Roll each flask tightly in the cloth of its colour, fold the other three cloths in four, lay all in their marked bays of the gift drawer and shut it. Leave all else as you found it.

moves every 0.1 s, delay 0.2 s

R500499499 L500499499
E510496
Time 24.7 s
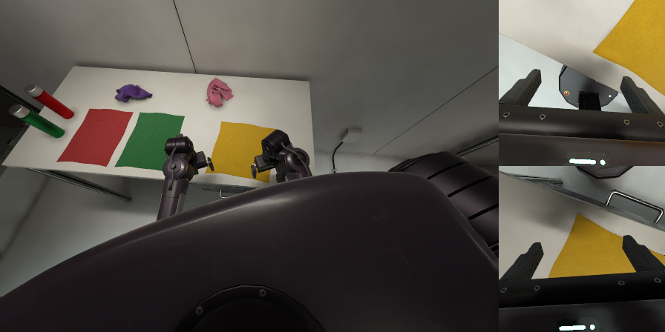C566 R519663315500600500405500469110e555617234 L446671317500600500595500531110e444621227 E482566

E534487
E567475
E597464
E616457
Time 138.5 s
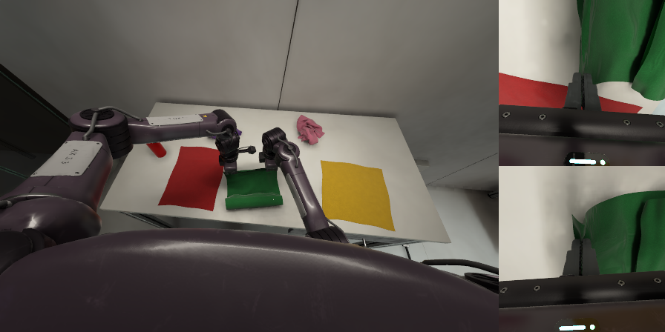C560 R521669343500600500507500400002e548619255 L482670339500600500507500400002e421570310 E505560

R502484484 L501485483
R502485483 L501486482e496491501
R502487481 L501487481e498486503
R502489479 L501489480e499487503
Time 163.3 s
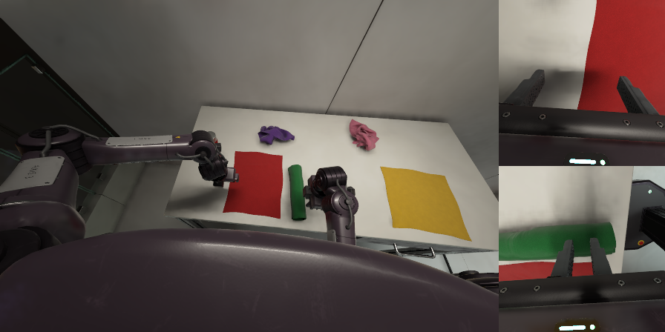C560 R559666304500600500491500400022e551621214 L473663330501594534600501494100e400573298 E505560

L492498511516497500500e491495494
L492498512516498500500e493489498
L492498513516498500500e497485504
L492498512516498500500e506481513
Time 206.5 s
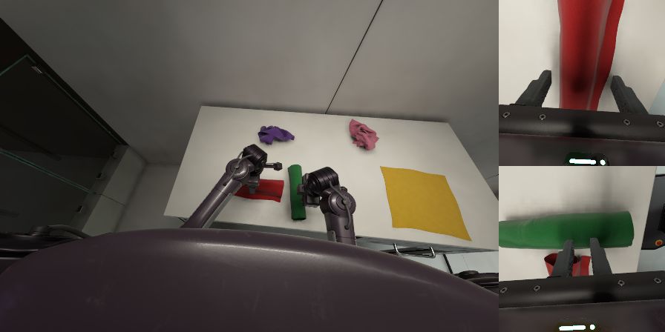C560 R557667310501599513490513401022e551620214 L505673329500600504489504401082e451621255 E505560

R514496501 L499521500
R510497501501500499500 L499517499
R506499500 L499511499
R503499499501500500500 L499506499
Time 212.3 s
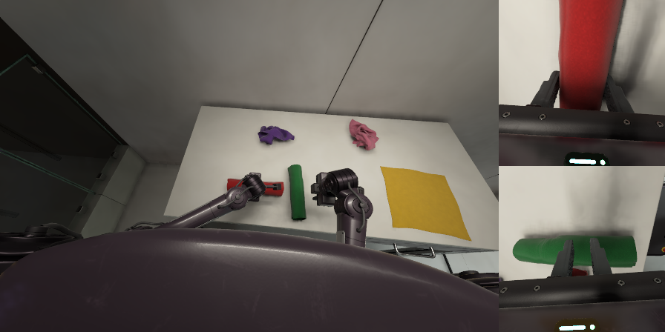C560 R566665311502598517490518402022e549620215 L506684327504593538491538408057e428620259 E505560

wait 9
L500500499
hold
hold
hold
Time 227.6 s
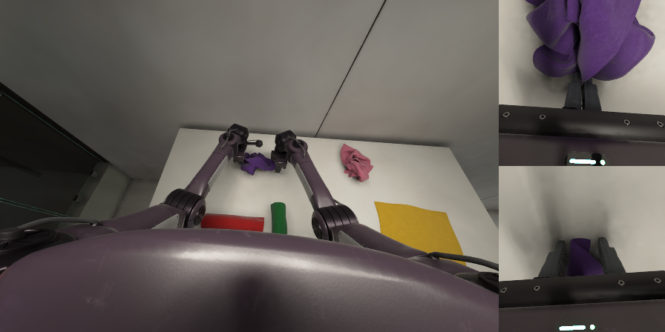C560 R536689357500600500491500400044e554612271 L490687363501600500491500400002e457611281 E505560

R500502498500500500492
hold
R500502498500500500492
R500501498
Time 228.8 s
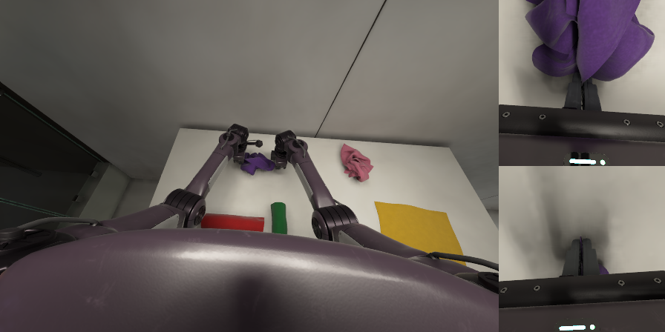C560 R536689357500600500491500400003e554612271 L490687363501600500491500400002e457611281 E505560

R501501498500500500497
hold
hold
hold
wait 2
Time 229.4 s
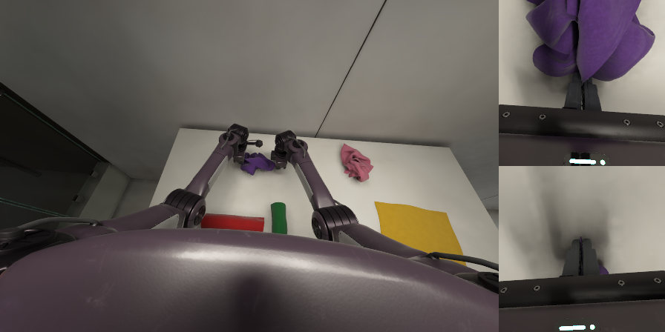C560 R536689357500600500491500400003e554612270 L490687363501600500491500400002e457611281 E505560

hold
hold
R501502498
hold
hold
R501501498
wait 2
R501498499501500500500 L500496498501500500500
R501494499 L500493498502500500500
R501485500502500500500 L499487498502500500500
R501477501503500500500 L498481497503500500500
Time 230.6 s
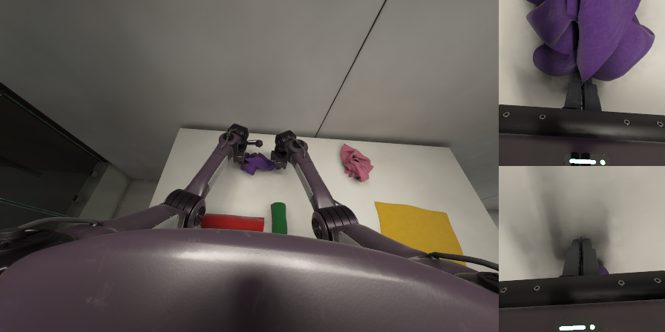C560 R536688356500600500491500400003e554613269 L490686363501600501491501400002e457612279 E505560

R502471500504500499500 L497474497504500500500
R502466500505500499500 L497470497505500500500
R503463500507500499500 L498467497507500500500
R504462500509500499500 L497465497509500500500
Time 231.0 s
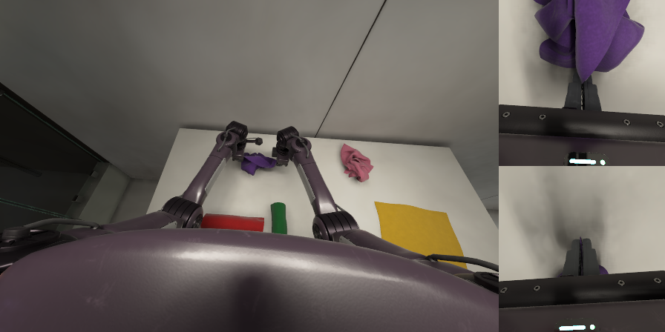C560 R537678357501600506491506401003e554615265 L489676362501600506491506401002e454615274 E505560

R503463499510500499500 L497463497510500499500
R502462497511500499500 L497463498511501499500
R503462496511500499500 L496463498511500499500
R503462496511500499500 L496462497511500499500
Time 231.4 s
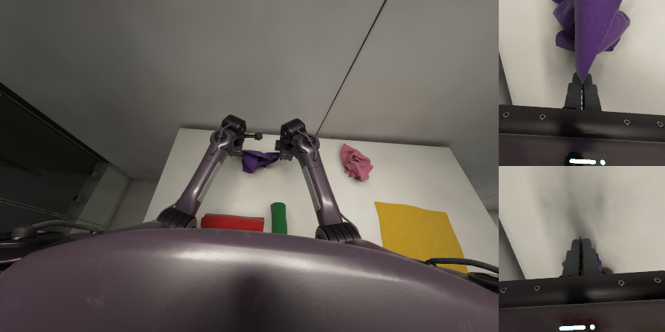C560 R538661357502598520491520402003e557618258 L488660361502598520491520402002e449618267 E505560

R501462496511500499500 L497462497511500499500
R501462496512500499500 L497462496512500499500
R501462495512500499500 L497462496512500499500
R501463494512500499500 L497463495512500499500
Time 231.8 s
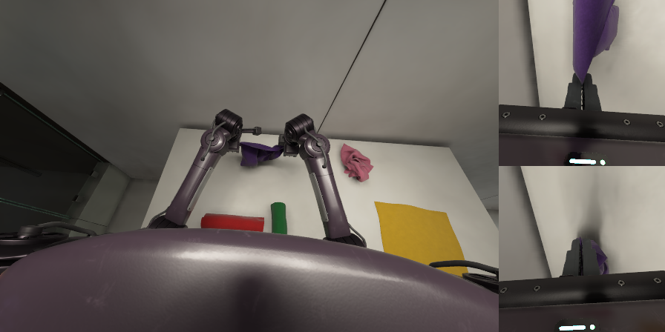C560 R539644356504593537491537407003e561620252 L486644361503593537492537407002e443620264 E505560

R500462494512500499500 L497462494512500499500
R500462494512500499500 L497461494512500499500
R500461494512500499500 L498461494512500499500
R500461494512500499500 L498462495513500499500e474493508
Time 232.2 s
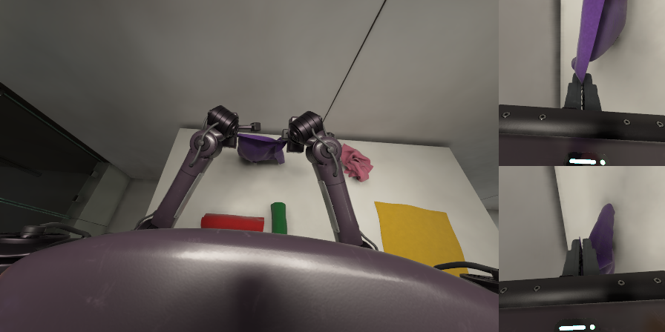C560 R540627354505584553492553416003e568620249 L485627359505584553492554416002e434619263 E505560

R500461494513499499500 L498462494513500499500e473491510
R500462494513499499500 L498461494512500499500e476489511
R500462493512500499500 L498461494512500499500e478488513
R500463493511500499500 L498463494511500499500e480488513
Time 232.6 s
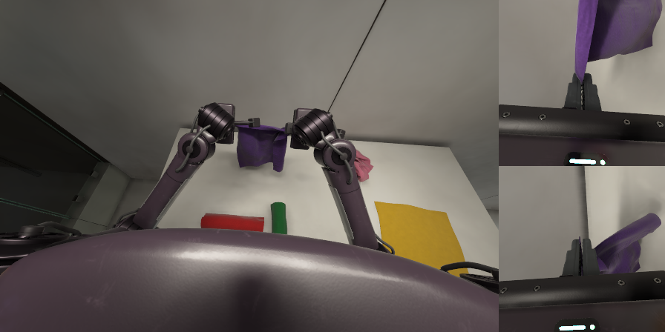C560 R540610352506573569494569428003e577618249 L484609356506573569493569428002e422615267 E505560

R500469495510500499500 L499469494510500499500e483488512
R500475496508500499500 L499475495508500499500e487489510
R500482496505500500500 L499483497505500500500e492493507
R500490497503500500500 L500490498503500500500
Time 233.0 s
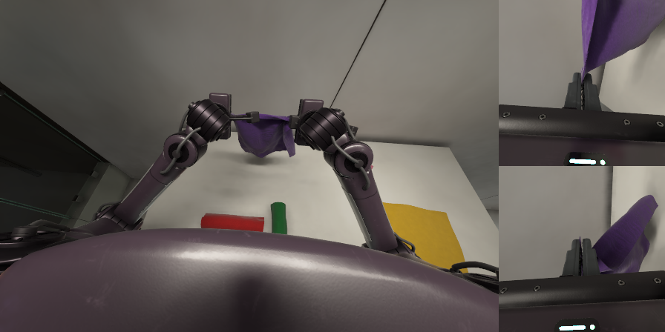C560 R540595349507561579495580440003e585614253 L483595354507561579494580440002e414610272 E505560

R500495498 L500495498502500500500
hold
hold
hold
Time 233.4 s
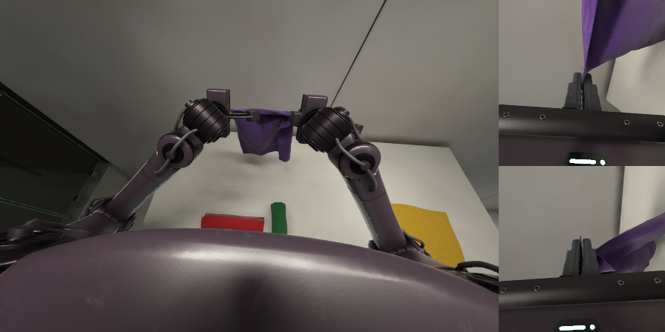C560 R539591349507558581495582443003e586613253 L483591354507557582495582443002e412608273 E505560

hold
hold
hold
R500499499501500500500
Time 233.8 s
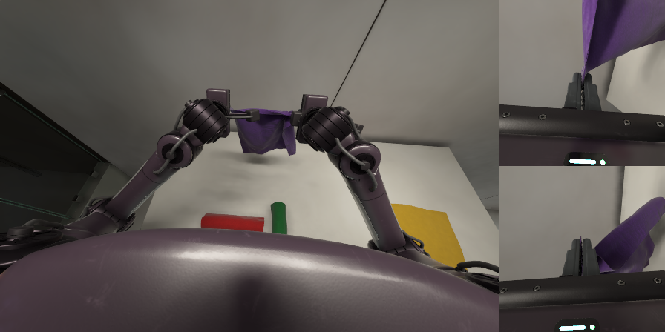C560 R539591349507558581495582443003e586613253 L483591354507557582495582443002e413608273 E505560

hold
hold
hold
hold
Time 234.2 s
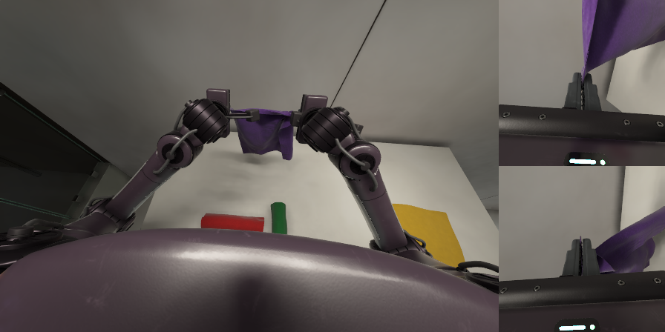C560 R539591349507557582495582443003e587613253 L483591354507557582495582443002e413608273 E505560

hold
hold
hold
hold
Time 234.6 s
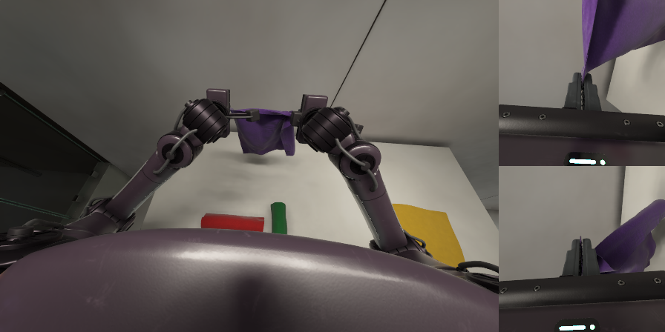C560 R539591349507557582495582443003e587613253 L483591354507557582495582443002e413608273 E505560

hold
hold
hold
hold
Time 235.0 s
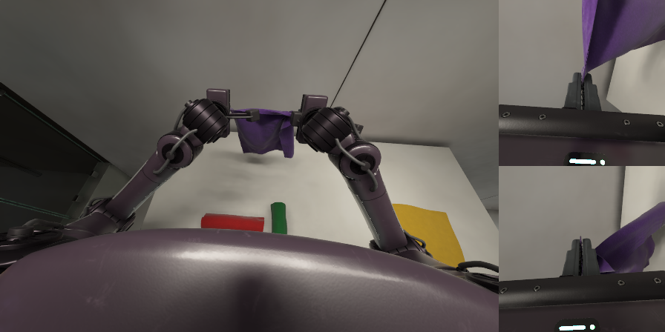C560 R539591349507557582495582443003e587613253 L483591354507557582495582443002e413608273 E505560

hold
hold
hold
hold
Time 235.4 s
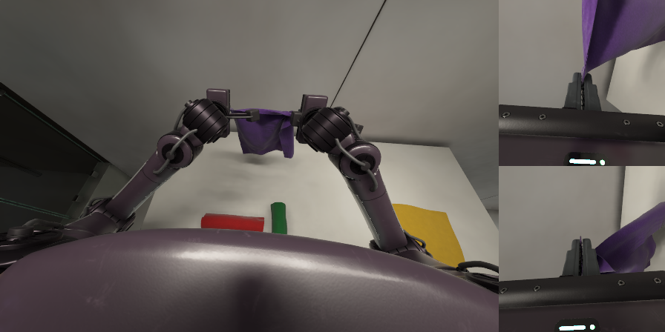C560 R539591349507557582495582443003e587613253 L483591354507557582495582443002e413608273 E505560

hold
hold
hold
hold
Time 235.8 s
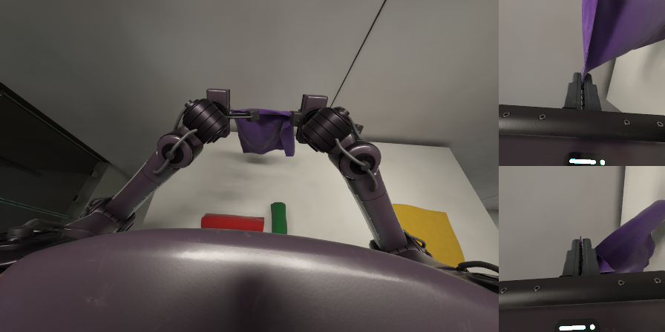C560 R539591349507557582495582443003e587613253 L483591354507557582495582443002e413608273 E505560

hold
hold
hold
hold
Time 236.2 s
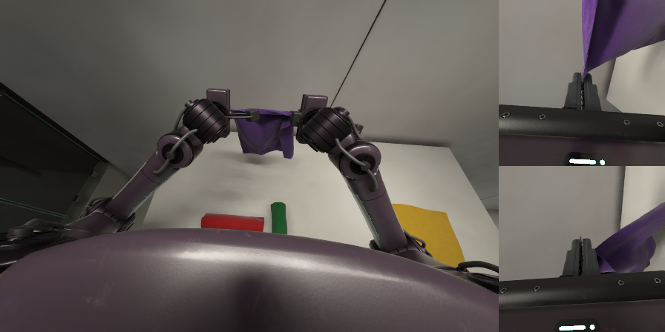C560 R539591349507557582495582443003e587613253 L483591354507557582495582443002e413608273 E505560

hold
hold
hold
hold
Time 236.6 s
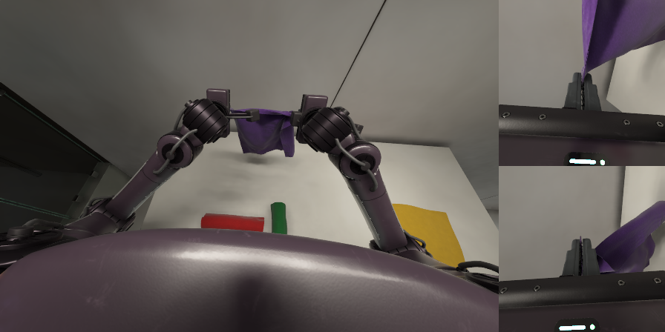C560 R539591349507557582495582443003e587613253 L483591354507557582495582443002e413608273 E505560

B499499500
B495495500
B489489500
R502499496 B483482500
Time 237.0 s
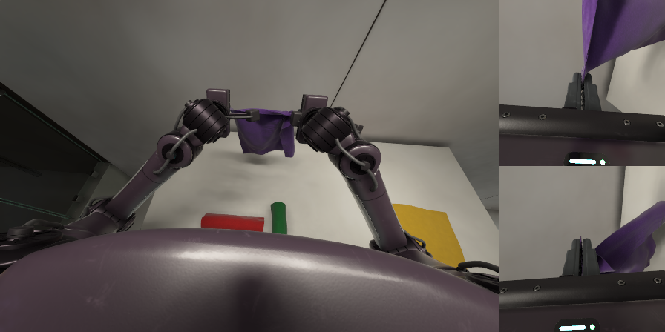C560 R539591349507557582495582443003e588613252 L483591354507557582495582443002e413608272 E505560

B476476500
B470470500
B465465500
B462462501
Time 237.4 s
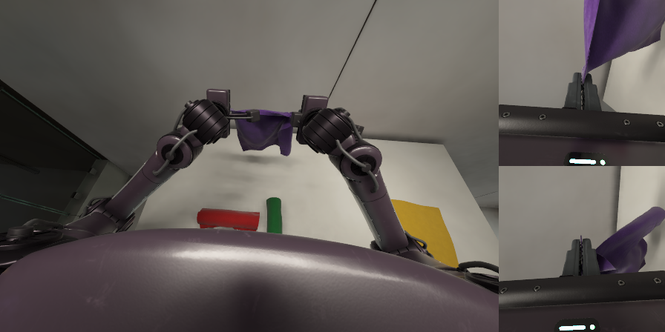C560 R540591348508557582495582443003e590613249 L484591353507557582495582443002e415608270 E505560

B459459501
B456456500
B454453500
B453452501
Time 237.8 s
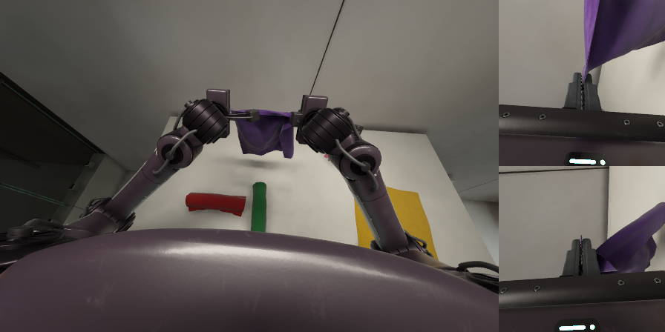C560 R539591348508557582495582443003e590613250 L483591354507557582495582443002e415608270 E505560

B452452501
B453454500
B455455500
B458458500
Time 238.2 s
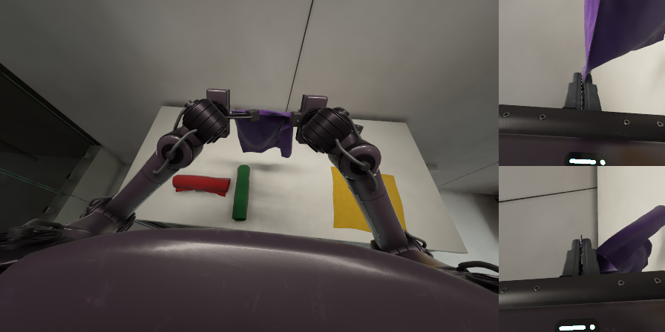C560 R539591349507557582495582443003e589613250 L483591354507557582495582443002e414608271 E505560

B462461500
B466465500
B470470501
B475476501
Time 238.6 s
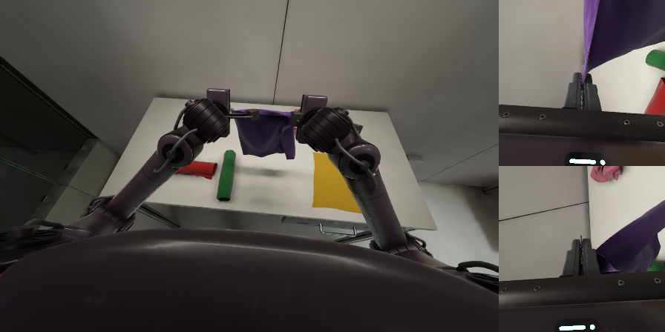C560 R539591349507557582495582443003e588613252 L483591354507557582494582443002e414609272 E505560

B482481500
B488488500
B494494500
hold
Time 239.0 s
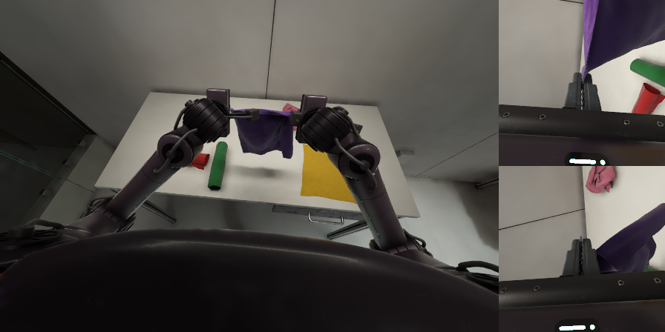C560 R539591350507557582495582443003e587613254 L483591355507557582494582443002e412609274 E505560

hold
hold
hold
hold
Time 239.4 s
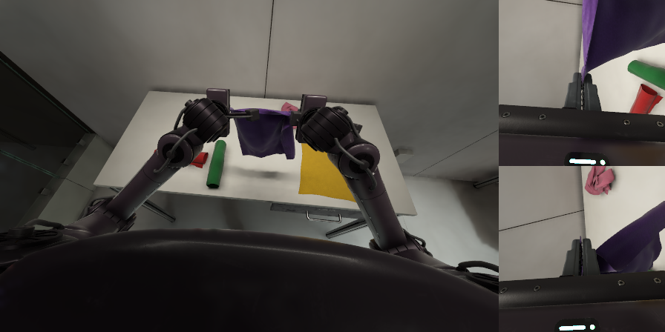C560 R539592349507557582495582443003e587613253 L483591354507558582495582443002e413608273 E505560

hold
hold
hold
hold
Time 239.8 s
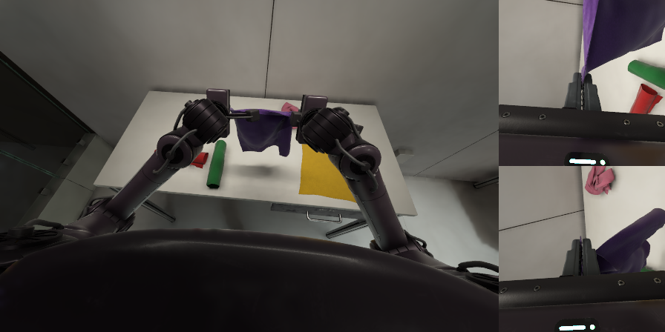C560 R539591349507557582495582443003e587613253 L483591354507557582495582443002e412608274 E505560

hold
hold
hold
hold
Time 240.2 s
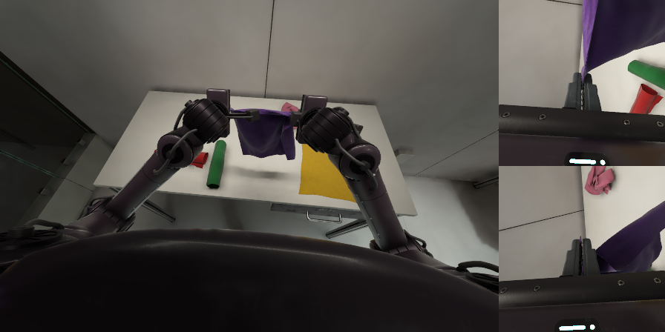C560 R539591349507557582495582443003e587613253 L483591354507557582495582443002e413608273 E505560

hold
hold
hold
hold
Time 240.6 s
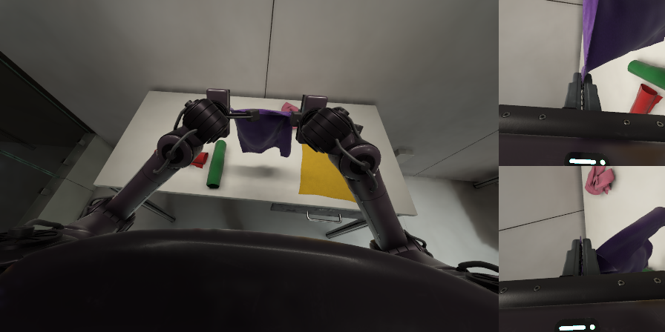C560 R539591349507557582495582443003e587613253 L483591354507557582495582443002e412608273 E505560

hold
E499489
E496463
E492429
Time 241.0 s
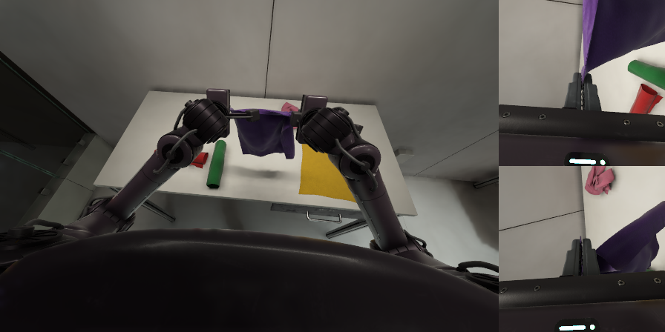C560 R539591349507557582495582443003e587613253 L483591354507557582495582443002e412608273 E505560

E488398
E486381
E487379
E489396
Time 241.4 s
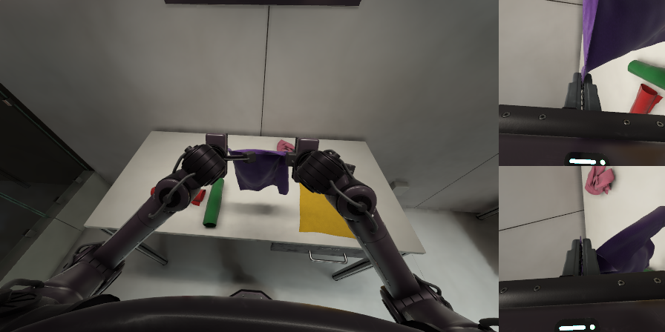C542 R535597346504557582497582443003e586619252 L479597349504557582497582443002e411614266 E503542

E492427
hold
hold
hold
